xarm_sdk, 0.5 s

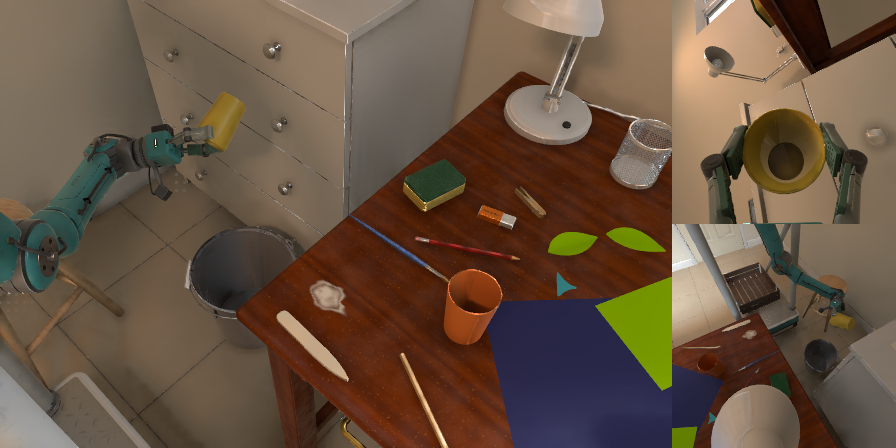R 844 190 724, 70 -69 19, 44 21 -87, 71. Camera 352 -590 1534, 47 43 -77, 68 -74 0
arm.set_servo_cartesian([844.3, 190.1, 724.5, -77.6, 26.9, -128.8])
arm.set_gripper_position(624)

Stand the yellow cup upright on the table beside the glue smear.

arm.set_servo_cartesian([837.0, 163.7, 774.7, -95.9, -7.7, -144.8])
arm.set_gripper_position(586)
